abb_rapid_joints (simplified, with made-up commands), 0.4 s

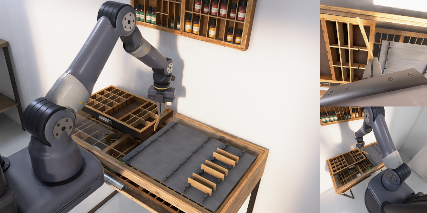R joints 0 56 73 0 51 -23, 589 -3 67, 0 0 -100, 39 -92 0, 3. Torso joints 506. Base. Camera -343 -670 780, 70 50 -51, 60 -80 3
MoveAbsJ [0.3,55.8,72.8,-0.2,51.4,-23.3], v10, fine, tool0;
g_MoveTo 3.1;
Set_torso [505.8];
Set_base [0.0,0.0,0.0];

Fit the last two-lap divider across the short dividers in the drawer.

MoveAbsJ [-3.3,55.2,74.5,-0.1,50.4,-3.9], v100, fine, tool0;
g_MoveTo 0.1;
